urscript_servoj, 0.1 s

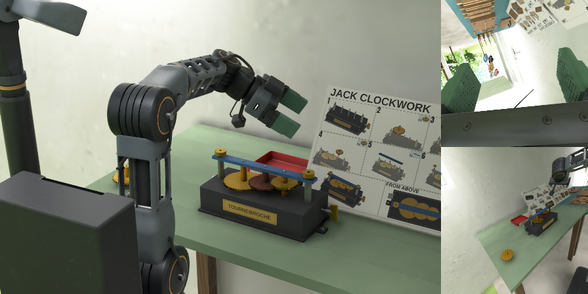R joints -6 -5 106 -60 72 -77, 463 -111 308, 30 -79 -53, 95 25 16, 92. Torso joints 378. Base. Camera -885 -710 893, 79 46 -41, 49 -87 -3
servoj([-0.1092, -0.0816, 1.8468, -1.0433, 1.2556, -1.3420])
rq_move(6)
set_torso([0.378])
set_base([0.000, 0.000, 0.0000])

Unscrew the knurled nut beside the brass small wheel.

servoj([-0.0795, -0.0499, 1.8064, -0.9490, 1.2322, -0.9762])
rq_move(106)
